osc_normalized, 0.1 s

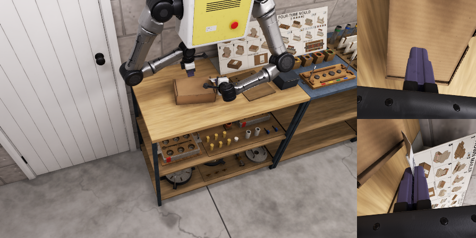R -9 -81 142, 93 -16 -34, 33 -6 94, 0. L 99 46 144, -4 -17 -99, -98 20 1, 0. Base. Camera -1050 548 1153, 62 -23 -75, -34 -94 1

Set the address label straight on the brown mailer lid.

[0.038, 0.157, -0.010, 0.008, 0.002, -0.012, 0.99, 0.000, 0.000, 0.000, 0.000, 0.000, 0.000, 0.98, 0.000, 0.000, 0.000]
